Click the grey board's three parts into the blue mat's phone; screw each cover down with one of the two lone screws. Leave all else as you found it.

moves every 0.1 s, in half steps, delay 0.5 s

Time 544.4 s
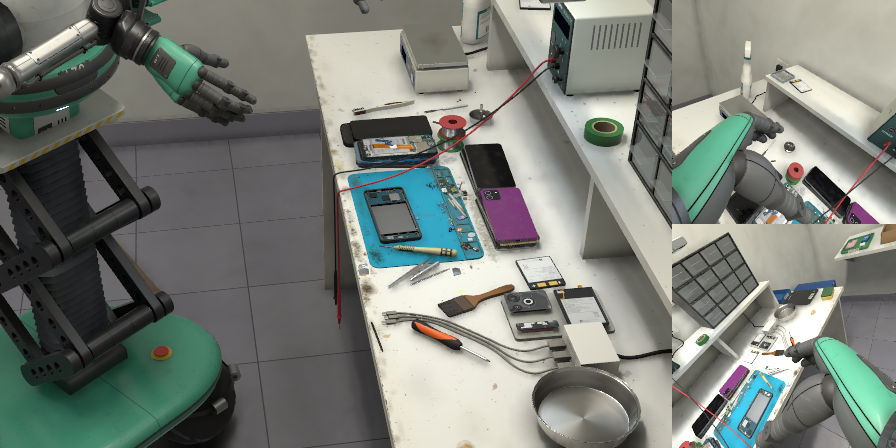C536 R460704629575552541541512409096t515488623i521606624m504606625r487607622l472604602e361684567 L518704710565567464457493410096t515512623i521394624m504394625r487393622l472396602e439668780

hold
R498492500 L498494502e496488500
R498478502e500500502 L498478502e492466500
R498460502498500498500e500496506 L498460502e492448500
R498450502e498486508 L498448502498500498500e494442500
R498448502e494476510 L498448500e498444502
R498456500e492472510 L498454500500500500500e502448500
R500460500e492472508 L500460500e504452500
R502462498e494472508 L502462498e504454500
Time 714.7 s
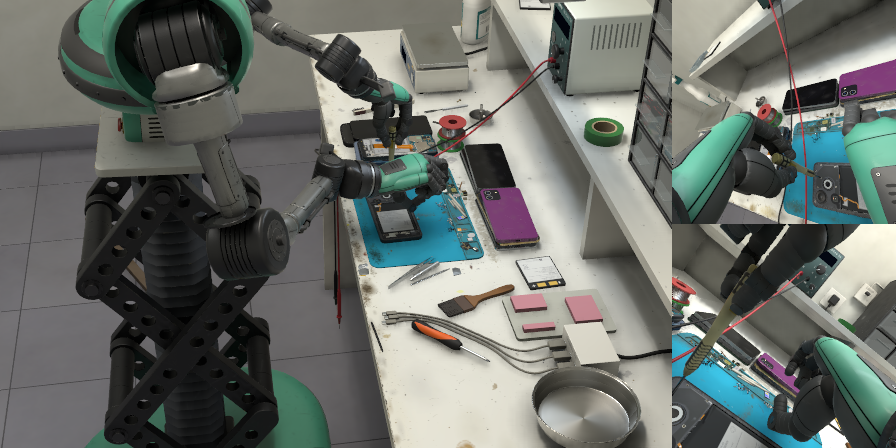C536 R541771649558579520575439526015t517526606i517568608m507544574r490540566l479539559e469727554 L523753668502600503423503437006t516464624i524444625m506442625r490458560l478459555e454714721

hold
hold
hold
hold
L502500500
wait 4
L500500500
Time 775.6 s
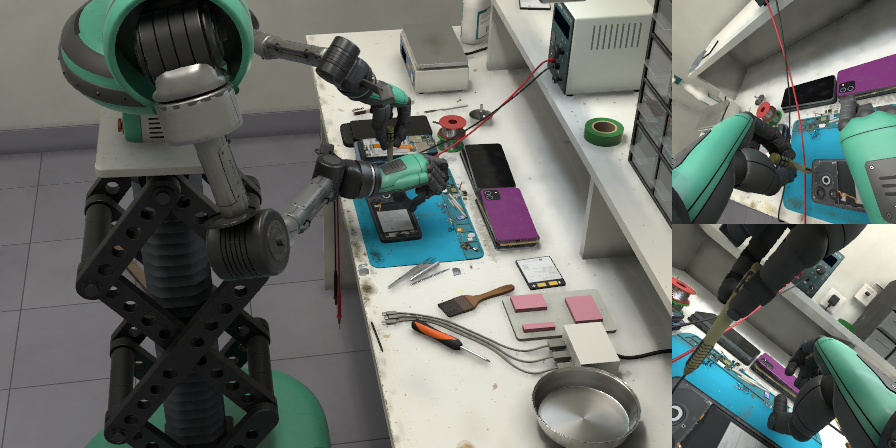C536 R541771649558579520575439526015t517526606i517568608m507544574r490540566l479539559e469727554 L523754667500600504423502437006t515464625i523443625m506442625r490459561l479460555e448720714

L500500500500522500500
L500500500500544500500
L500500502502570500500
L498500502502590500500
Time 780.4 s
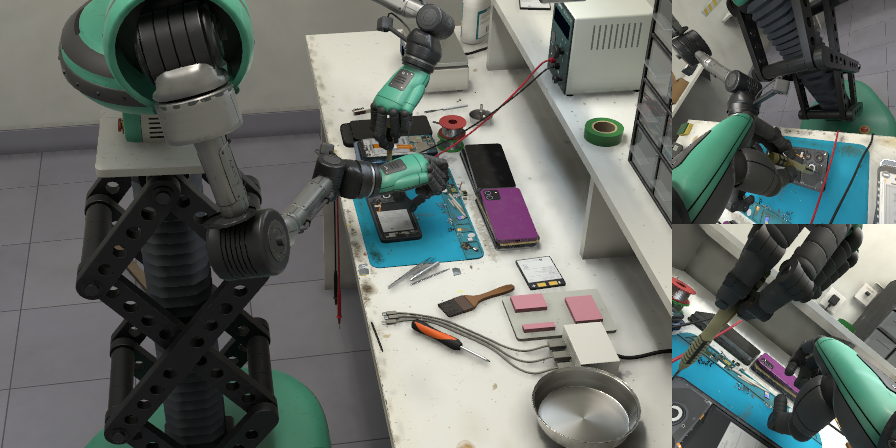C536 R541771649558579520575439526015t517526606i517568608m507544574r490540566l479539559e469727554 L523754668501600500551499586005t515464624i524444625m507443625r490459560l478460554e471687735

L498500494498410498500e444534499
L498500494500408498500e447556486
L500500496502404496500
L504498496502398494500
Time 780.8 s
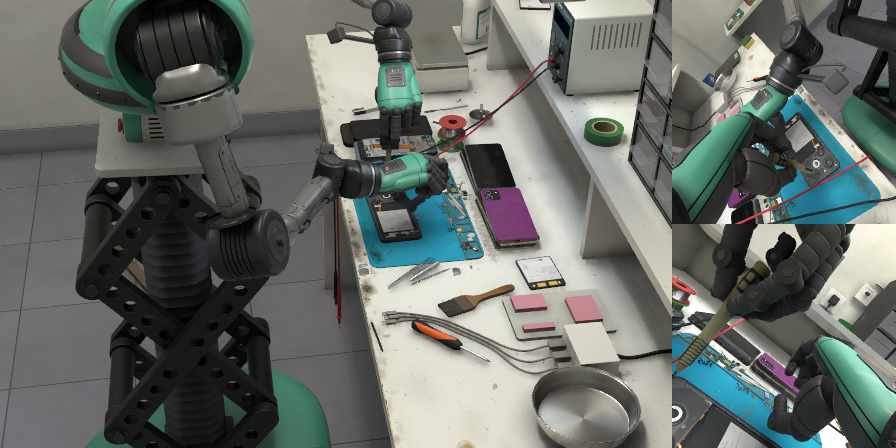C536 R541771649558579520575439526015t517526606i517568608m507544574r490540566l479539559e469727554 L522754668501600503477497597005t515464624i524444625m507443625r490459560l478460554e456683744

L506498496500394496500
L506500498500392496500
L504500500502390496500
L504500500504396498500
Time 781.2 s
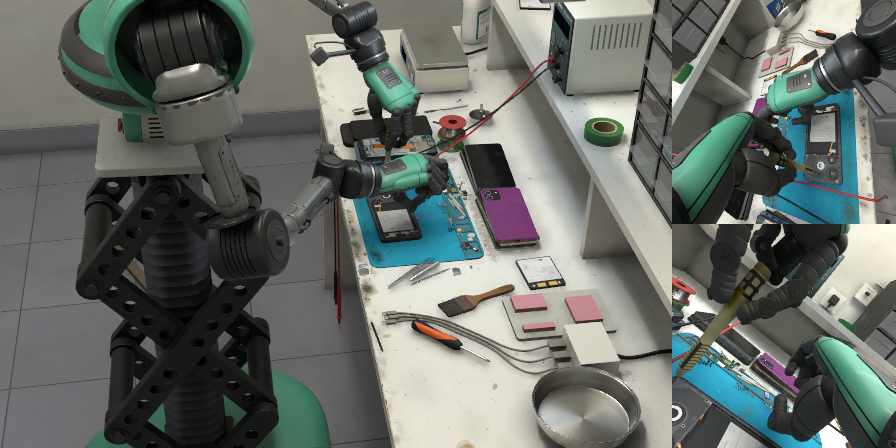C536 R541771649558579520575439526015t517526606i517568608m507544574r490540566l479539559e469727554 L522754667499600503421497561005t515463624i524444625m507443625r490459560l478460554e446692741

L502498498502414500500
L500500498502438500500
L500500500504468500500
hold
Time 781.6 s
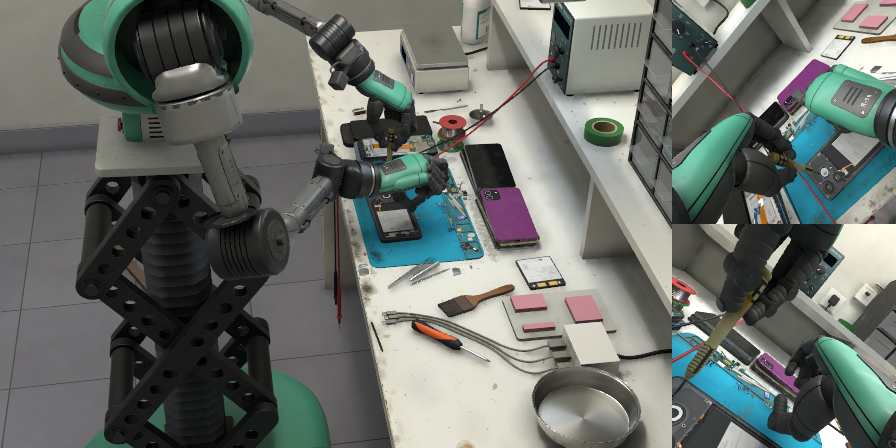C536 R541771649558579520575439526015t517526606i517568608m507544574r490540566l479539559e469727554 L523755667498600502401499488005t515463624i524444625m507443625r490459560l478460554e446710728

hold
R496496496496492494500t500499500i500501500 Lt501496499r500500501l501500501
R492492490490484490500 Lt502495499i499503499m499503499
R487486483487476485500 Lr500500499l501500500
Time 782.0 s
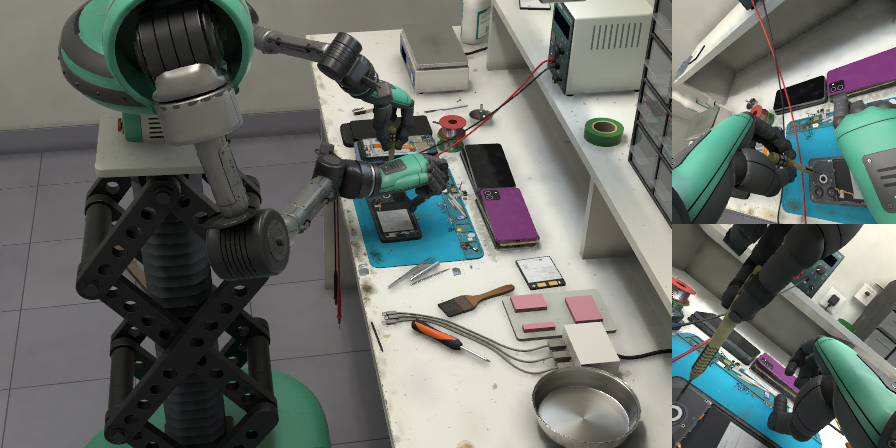C536 R541771649558579520575439526015t517526606i517568608m507544574r490540566l479539559e469727554 L523755666497600501422499438005t515463624i524444625m507443625r490459560l478460554e449720714

R485484481483470479500 L500498498l500500499
R483482479481464477500 L504486494498508500500t500495498m500502499
R483480477479462475500 L507476488494518502500
R481480477479460475500 L509480484488536501500t500496499
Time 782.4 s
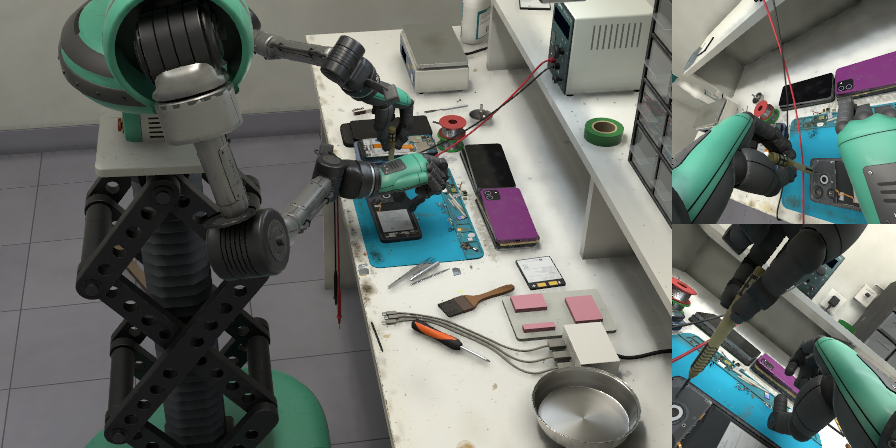C536 R540770649559578521572437530016t517526606i517568608m507544574r490540566l479539559e469726551 L523755667497600502423499437005t516463624i524444625m507443625r490459560l478460555e449720713

R483480477479460475500 L511488480484552503500t500495499
R483480477479460475500 L515494477480564503500t500493498i499504499m500503499r500499499l501499499
R483480477479460473500 L517496471476570503500t500492498i499505499r500499498e500462552
R483480477479460475500 L518496465476572503500l501499498
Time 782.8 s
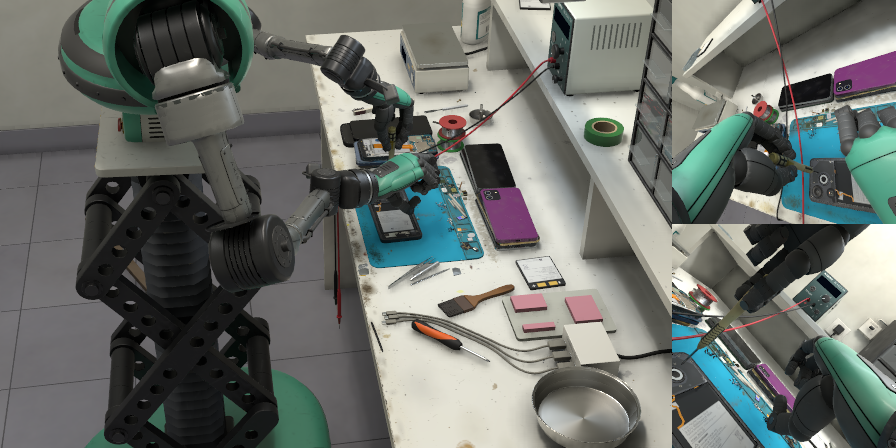C536 R537766645565571525552433553016t517525606i517569608m507544574r490540566l479539559e472721539 L524753666497600501420499440005t516463624i524444625m506444625r490459559l478460554e450720714

R483480477479460475500 L520496465474572501500m500503498r500499498l500499498
R483478475479460475500e530446461 L520498465470570497500t501495498i499504498
R483478477477462475500e536440466 L520500465466568492500t500496499i499503499m500502499r499500500l500500501
R485478479477462475500 L520502467464568490500t500497499i499502499m500501500r500501502l501501502
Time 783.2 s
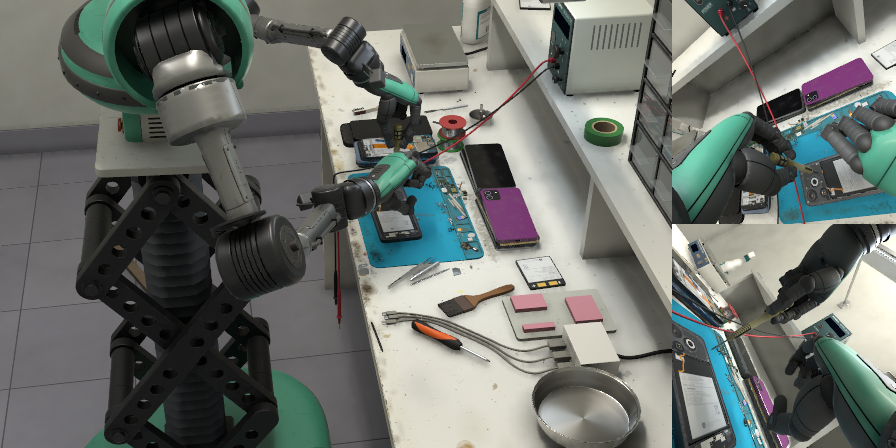C536 R533762640570563535520436575016t517525606i517569608m507544574r490540566l479539559e477712527 L526751660493599491403491476005t516463624i524444625m506443625r490458559l478459553e449713723

R485480479479460475500 L519502469466564490500t500495499
R487482481479460475500 L517502477470556491500
R491484484479460475500 L513502483474546493500
R493486488479460475500 L511506484482530495500t501496499
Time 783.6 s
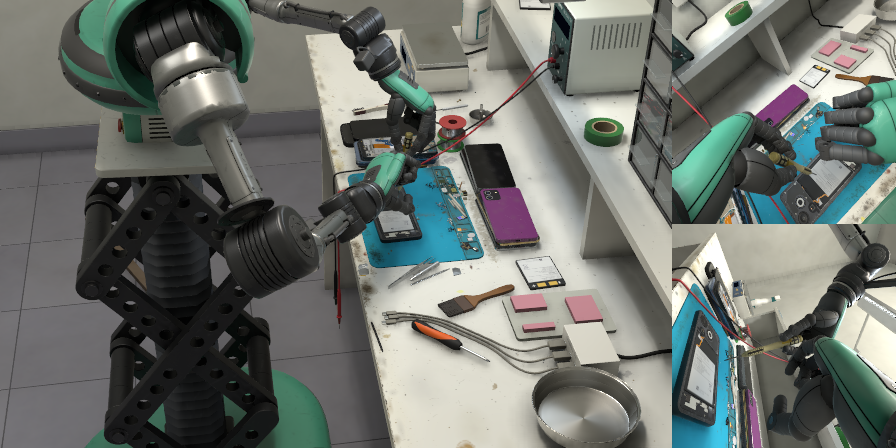C536 R529758635569556546485449585016t517525606i517569608m507544574r490540566l479539559e482701519 L530750652485596477405492530005t516464624i524444625m506444624r490457557l478458551e452708729

R492486492479460475500 L507510486490516496500t500497499r500500501l500500501
R494488496477460475500 L504508492494506498500
R498492500479462477500 L500504498t500498499m500501499r500501502l500501502
R513506517485474485500 L500500500500500500500i500502499
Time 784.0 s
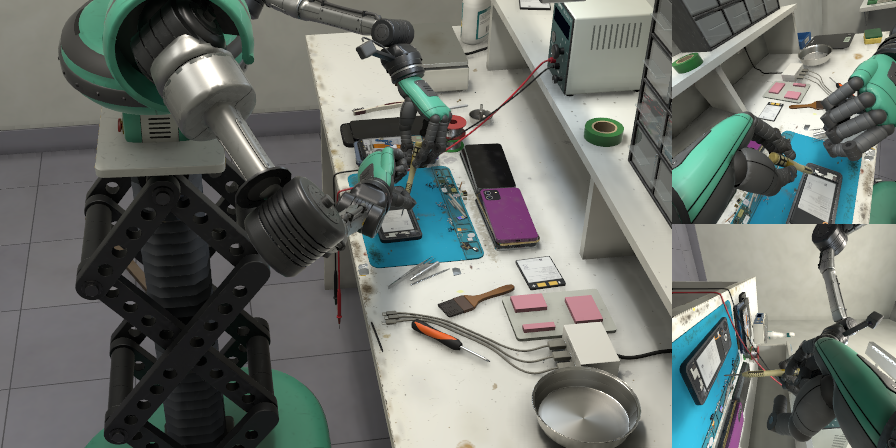C536 R526754631565551557452469582016t517525606i517569608m507544574r490540566l479539559e491687515 L533750646478591464427509568005t515463625i523443626m506443625r490458559l479459553e459707727

R526518533 Lt500496499
R524520535498496500500 Li500502499
R517516525 Lt501493498i499503499m500502500r500499499l501499499
R509506512 Li499504499r500499498l501499498
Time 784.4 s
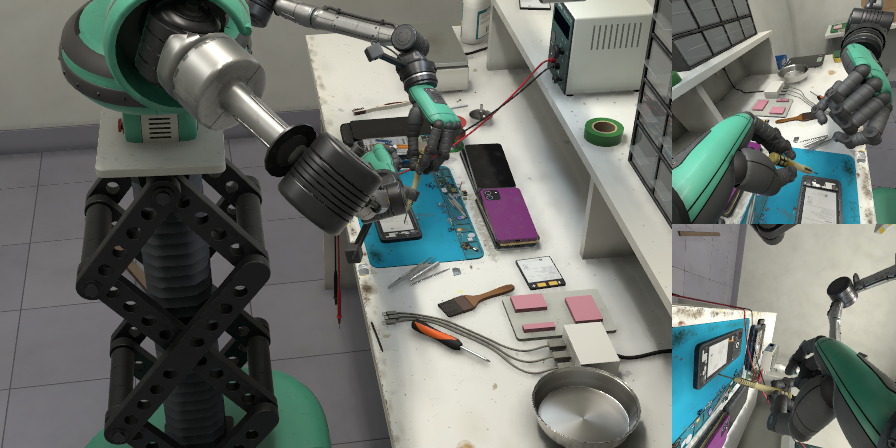C536 R524751629557549566427493568016t517525606i517569608m507544574r490540566l479539559e502672519 L535752643476588460435516574006t515464625i523444626m506443625r490458560l478459554e460709724

R502500504 Lm500503499
Lr500499498
Lt500495499l500500499
R500502502t500501500i500499500 Lt500496499i499503499m500502499
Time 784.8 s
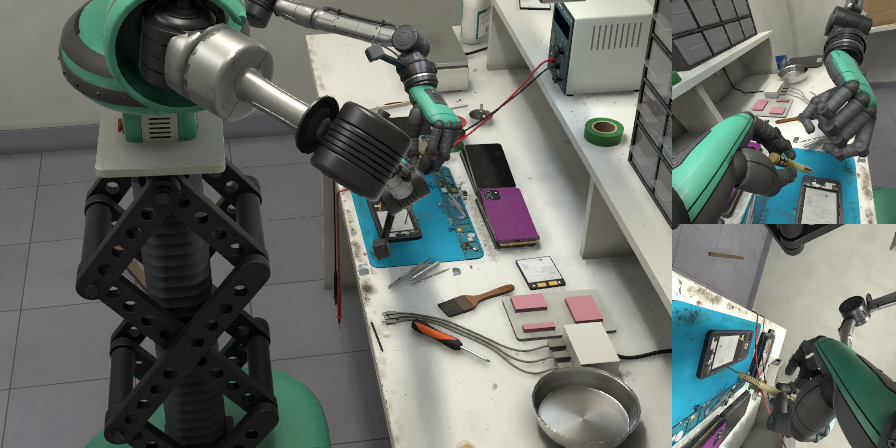C536 R529755634553550569421500561016t517525606i517569608m507544574r490540566l479539559e509673527 L535752643476589460435516575005t515464624i524444625m506443625r490459561l478460555e460709724

R504508508
R507514514 Lt500496499r500501501l500500501
R511518521502500498500e513514527 Lt500497499m500501500
R513520527e513518531 Lr500501502
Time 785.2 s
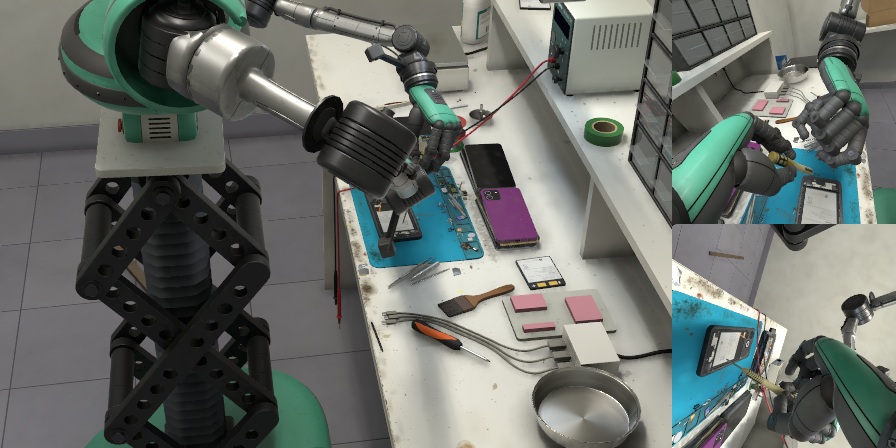C536 R529755635553550569421500561016t517525606i517569608m507544574r490540566l479539559e509673528 L535752643476589460435516575005t516463624i524444626m506443625r490458559l479459553e460709724

R513518523 Lt500496499
R509512514 Li500502499l501500501
R504504506
hold
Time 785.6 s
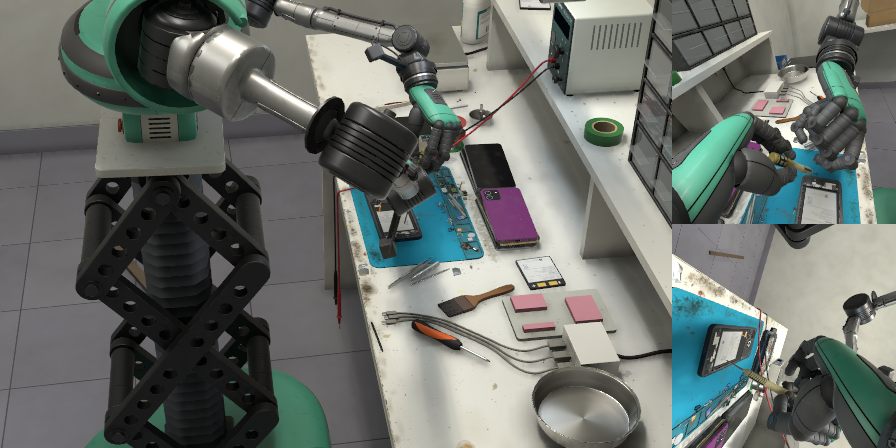C536 R530758638553549569421500561015t517526606i517568608m507544574r490540566l479539559e511675531 L535752643476589460435516575005t515464624i523444625m506443625r490458559l478459553e460709724

hold
R500500500t500504500i500495500
hold
Rt500504500i500495500
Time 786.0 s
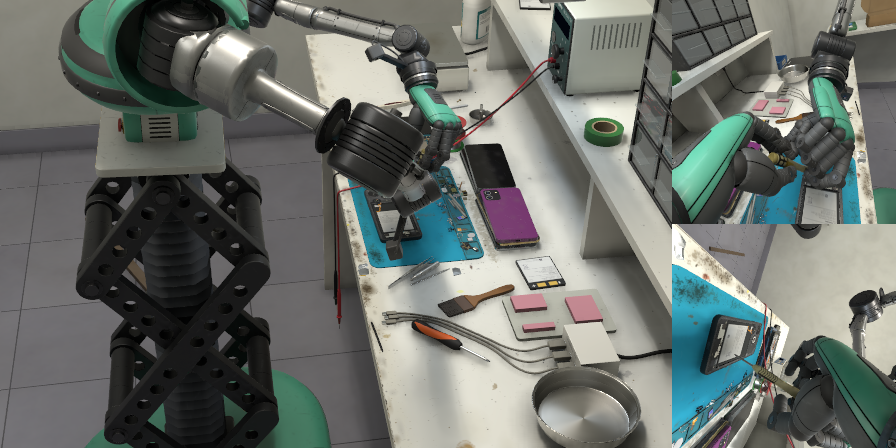C536 R533761642553549569421500561015t517526606i517568608m507544574r490540566l479539559e512678535 L535752643476589460435516575005t515464624i524444625m506443625r490459560l479459554e460709724

Ri501495500
Rt500502500i501495500
Rt500502500i501495500
Rt500503500i500495500
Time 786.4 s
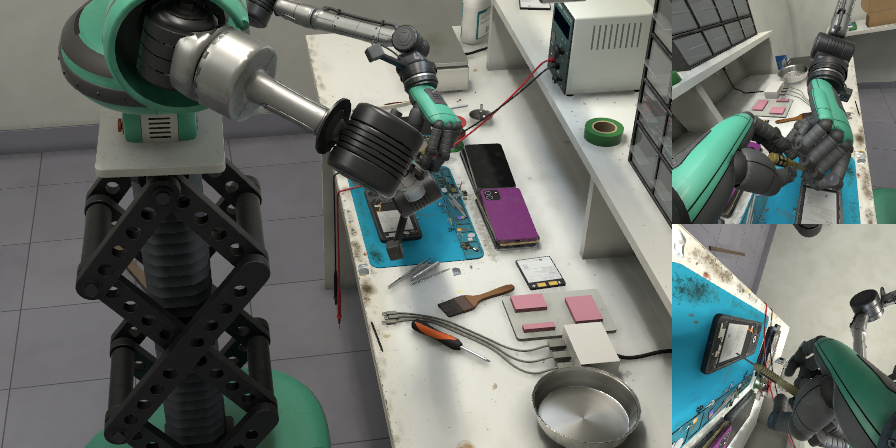C536 R533761642553549569421500561011t517528606i517564608m507544574r490540566l479539559e512678535 L535752643476589460435516574005t515464624i524444625m506443625r490459560l479459555e460709724

Rt500503500i500495500
Rt500504500i500499500
Rt500504500
Rt500500499i500497498
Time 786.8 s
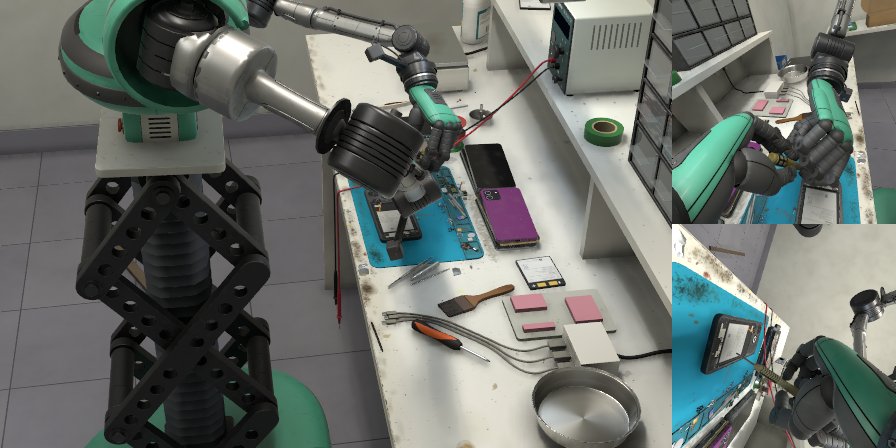C536 R533761642553549569421500561005t517531606i519559608m507544574r490540566l479539559e512678535 L535752643476589460435516574005t515464624i524444625m506443625r490459560l479459555e460709724

Rt500501498i501494497m500500499r500500499l500501499
Rt501503497i502492496m500500497r500500497l501500497
Rt501505497l501501497
Rt501506498i501493497m500500497r500500497
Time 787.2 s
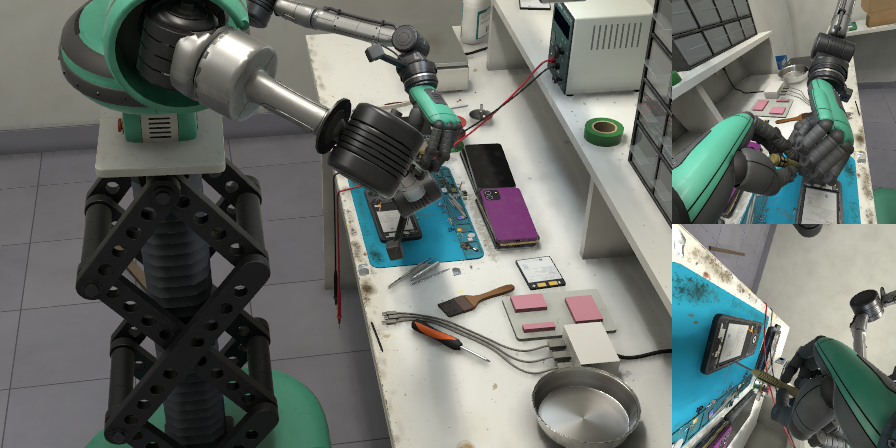C536 R533761642553549569421500561001t517535607i518557609m507544574r490540566l479539559e512678535 L535752643476589460435516574005t515464624i524444625m506443625r490459560l479459555e460709724

Rm500500497r500500497l501501498
Rm500500497l500500498
Rm500500497r500500497l500500498
Lt502496499m500502499
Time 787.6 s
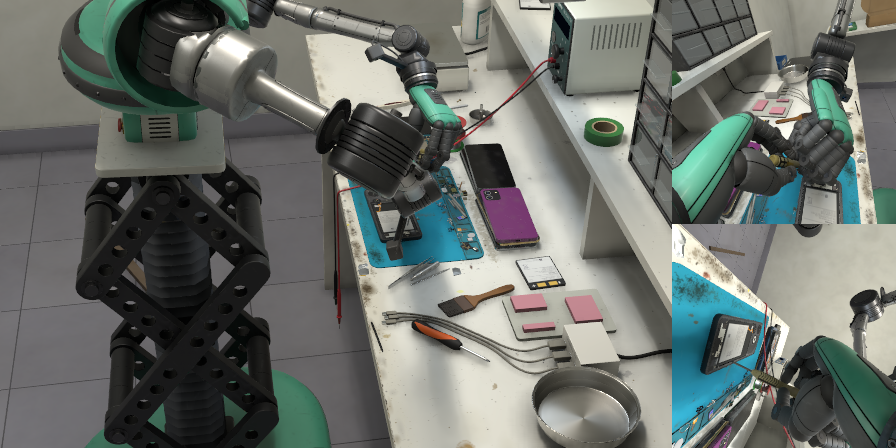C536 R533761642553549569421500561000t518535605i519555608m507544571r490540563l479539557e512678535 L535752643476589460435516574006t515464624i524444625m506443625r490459560l479459555e460709724

Rm500500497r500501497l500501498 Lt501498500i500501500
Lt499500500i500501500m500501500
Rm500500497r500501498l500501498 Lt500501500i500499500m500499500
Lt500502500i500498500m500498500
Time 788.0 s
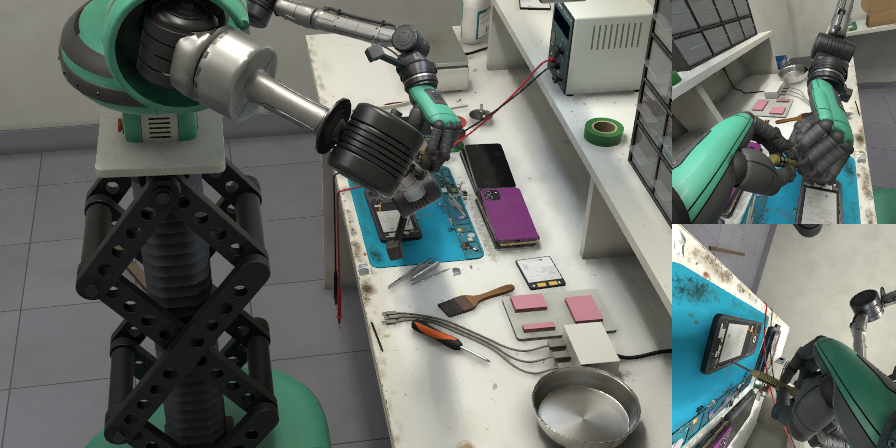C536 R533761642553549569421500561000t517535606i519555609m507544567r490540560l479540554e512678535 L535752643476589460435516574006t515464624i524444625m506442625r490459560l479459555e460709724

Rm500501498r499501499l500501499 Lt500502500i500497500m500497500
Lt500503500i500497500m500497500
Lt500508500i500491500m500492500r500500502l500500502
Rr500501499 Lt500511500i500489500m500489500
Lm500491500
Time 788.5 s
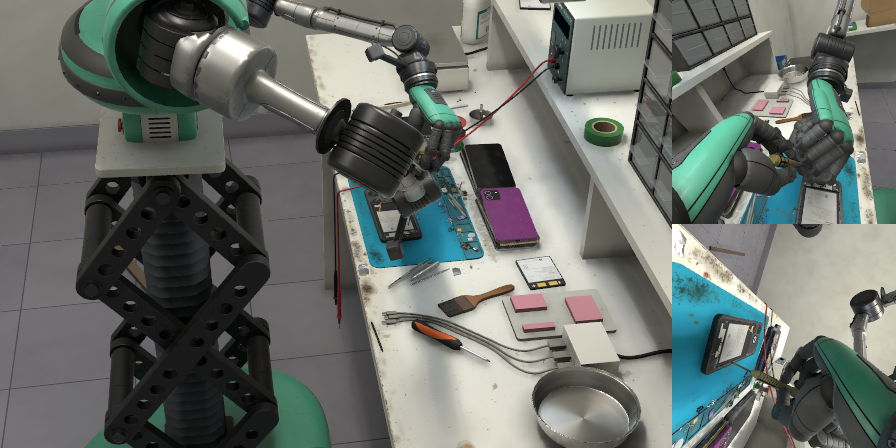C536 R533761642553549569421500561000t517535606i519555609m507544564r490541557l478541552e512678535 L535752643476589460435516574007t514465625i524443625m506442625r490459560l479459555e460709724

Lr500500502l500500502
Lm500499500
Lt501501500r500500502
Ll500501501
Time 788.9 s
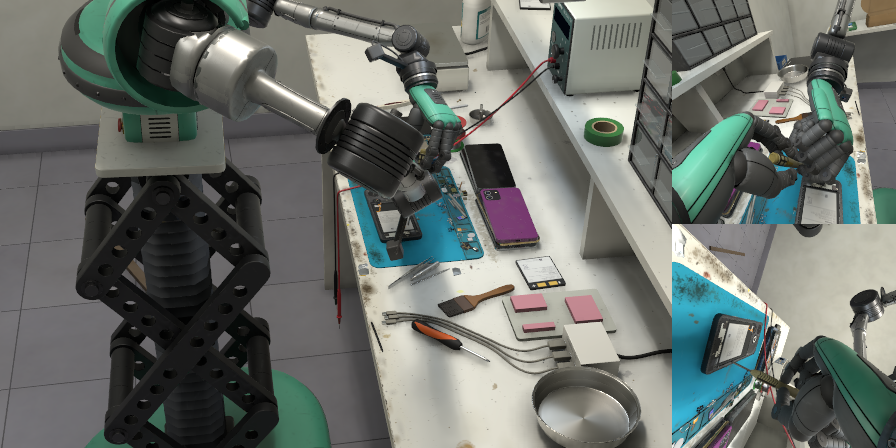C536 R533761642553549569421500561000t517535606i519554609m507545563r490542557l478542551e512678535 L535752643476589460435516575019t514470625i524437625m506436625r490459561l479460556e460709724

Lr500501502
hold
Ll500501501
hold
hold
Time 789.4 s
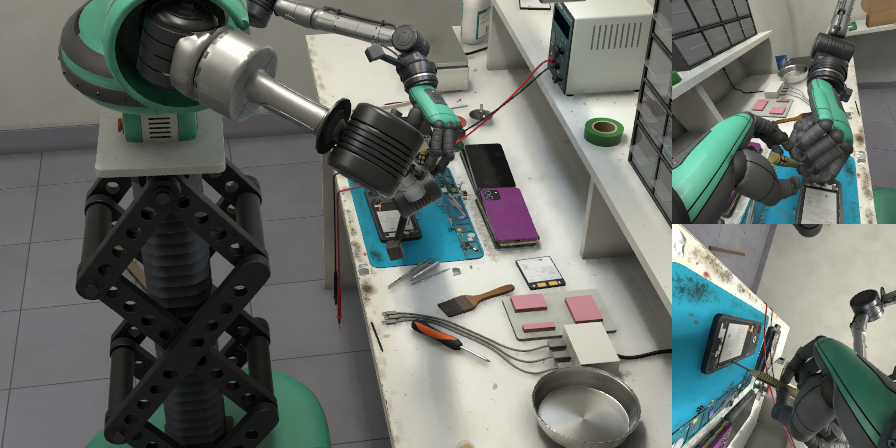C536 R533761642553549569421500561000t517535606i519554609m507545563r490543556l478542551e512678535 L535752643476589460435516575033t515477625i524430625m506429625r490459565l478460559e460709724

L502494502498500498500t500499500m500501500
L506490504496502498500
L508486506494502498500
L510484506494500496500
L506488504494500496500
L504492502
hold
L502498502498500500500
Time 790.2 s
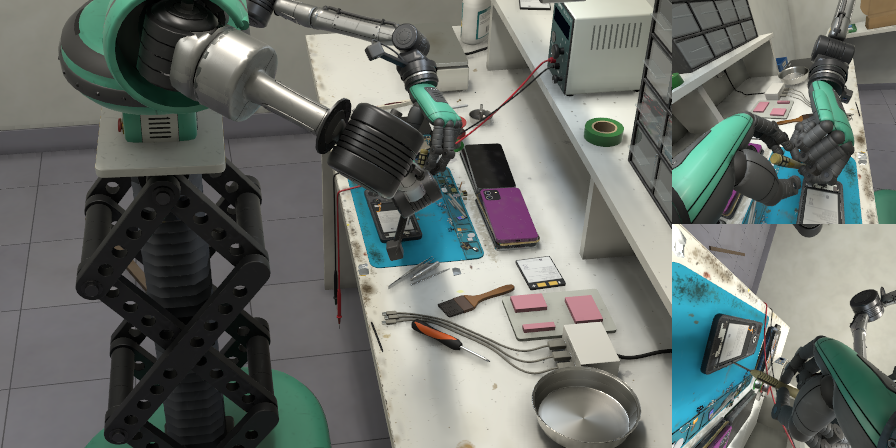C536 R533761642553549569421500561000t517535606i519554609m507545563r490543556l478542551e512678535 L536751644476588459436518575032t515477625i524430625m506430625r490460566l478461559e460709724

Lt500496500i500503500m500503500
Lt500491500i500509500m500509500
Lt500487500i500512500m500512500
Lt500497500i499503500m500501500
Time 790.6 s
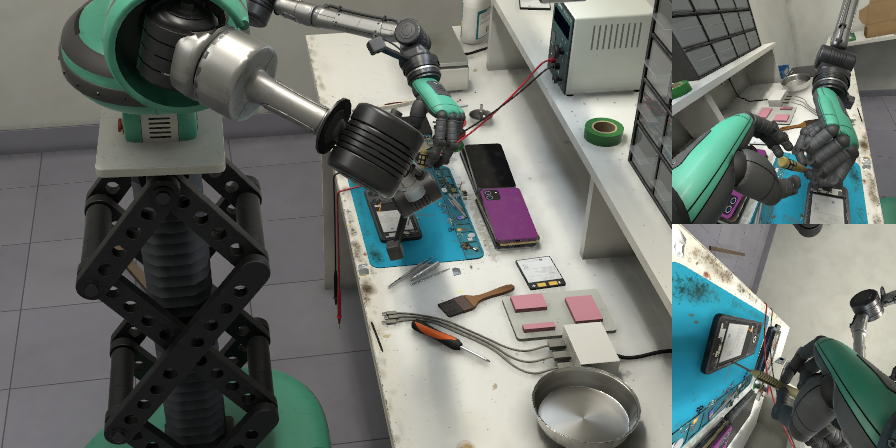C536 R533761642553549569421500561000t517535606i519554609m507545563r490543556l478542551e512678535 L537748645479587456437522574032t515476625i524430625m506430625r490460566l478461559e460709724

Lt500493498i499503499m500503499r500500499l501499499
Lt501489496i499506498m500505498r500500497l501499497
Lt501487496m500508498
Lr500500497
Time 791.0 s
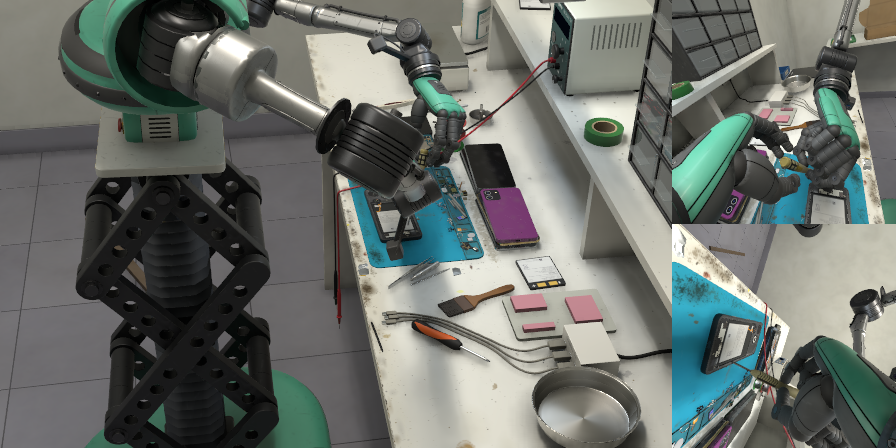C536 R533761642553549569421500561000t517535606i519554609m507545563r490543556l478542551e512678535 L537748645478587455436522574021t515471625i524435626m506435626r490460566l478461559e460709724

Li499507498r500500497l500500498
Ll500500498
R500500500500498500500 Lr499500497l500500498
Lr499500497l500499498
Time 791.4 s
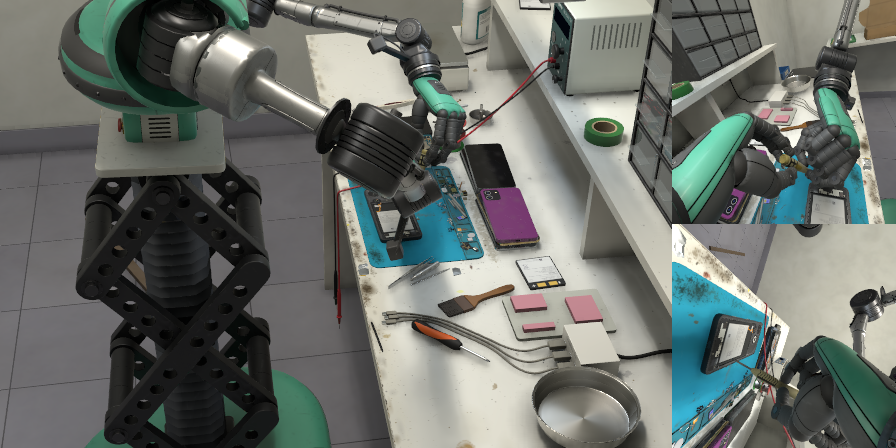C536 R533761642553549569421500561000t518535606i519554609m507545563r490543556l478542551e512678535 L537748645478587455437522574008t515463623i524440625m506442624r491460564l479460558e460709724

L500498500
Li498508498r500499497l500499498
Ri501493495
hold
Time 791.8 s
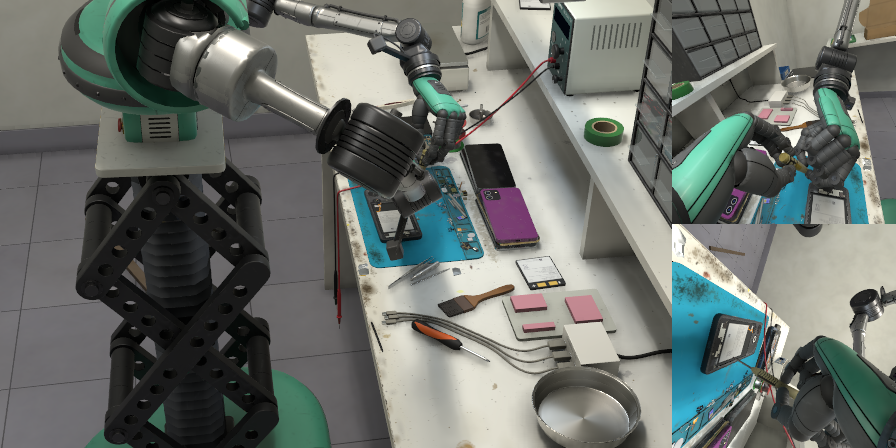C536 R533761642553549569421500561000t518535606i519554609m507545563r490543556l478542551e512678535 L537748645478587455436522574005t515462623i524440625m506445624r491460561l479460555e460709724

L500498500r500499499l500499498
hold
L500498500
Lm500501500r500498499
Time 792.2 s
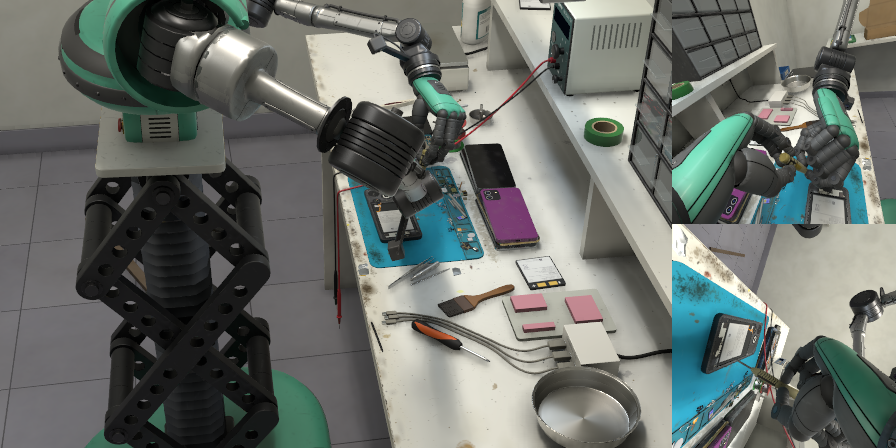C536 R533761642553549570420500561000t518535606i519554609m507545563r490543556l478542551e512677536 L537748645478587455436522574005t515462623i524440626m506445624r490459558l478459553e460709724

hold
Rt500503499i501496498
Rt499500500i500499500
Rt500499500i500501500
Rt500498500i500502500
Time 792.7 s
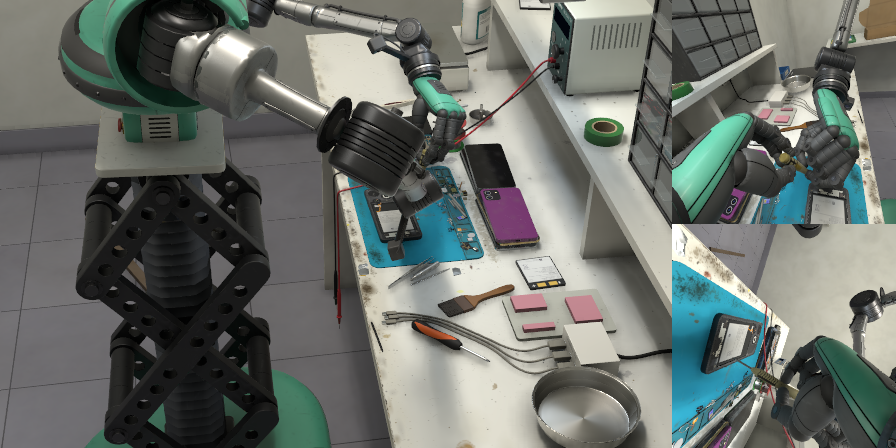C536 R533761642553549570420500561000t518535606i519554608m507545563r490543556l478542551e512677536 L537748645478587455436522574005t515462623i524440626m506445624r490458556l478458551e460709724

Rt501497500i500503499 Lt503493499
Rt500497500i499503500 Lt504495499i499507498m500499500
Rt500492501i499510499m500499505r500500503l501498502 Ll501500501
Rt499492500i498511500m500499506r500499504l501497503
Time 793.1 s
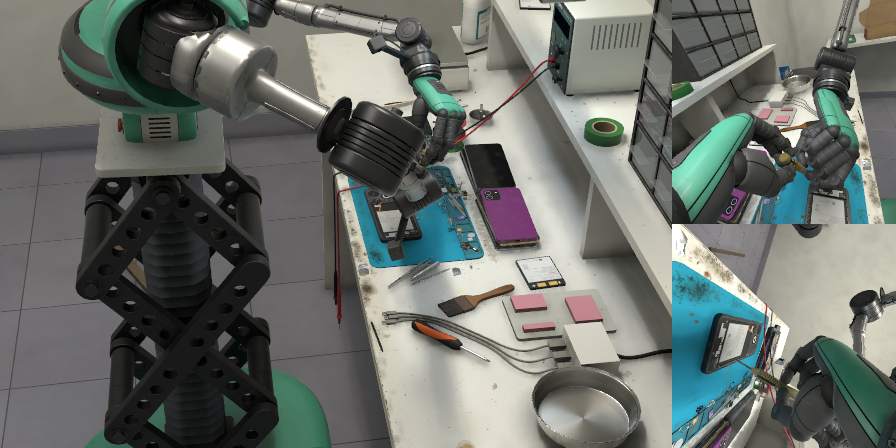C536 R533761642553549570420500560001t517534606i519555609m507545563r490543556l478542551e512677536 L537748645479587455436522574005t514462623i524440626m506445624r490457556l478458550e460709724

Rt500496500i499509499m499500507r500498507l500498506 Lt503496499i499506498r500500501
Rm499500506r500499504l500499504 Lt502497499i499505498m500499500r500501502l500501502
Rt500501500m500500505r500501503 Lr500501502
Rr500500502l501500502 Li499504499r500501502
